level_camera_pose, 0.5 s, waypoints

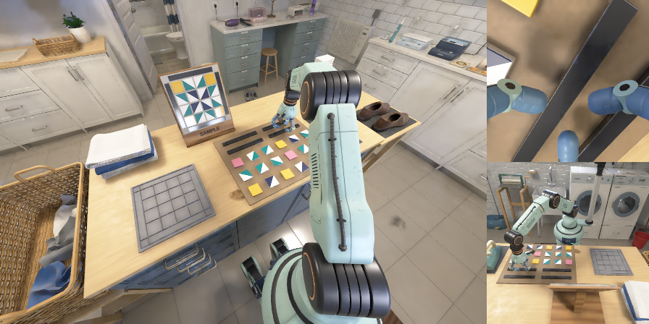R 210 571 660, 0 100 0, -47 0 88, 37, tips 0 -27 133, 23 13 132, -23 13 133. Base. Camera 601, 0 79 61, 100 0 0
R552643415500600500453500588037t500500500i500500500m500500500 B500500500

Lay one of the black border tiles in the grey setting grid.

R554647416500600500452500588037i501501500m499501500
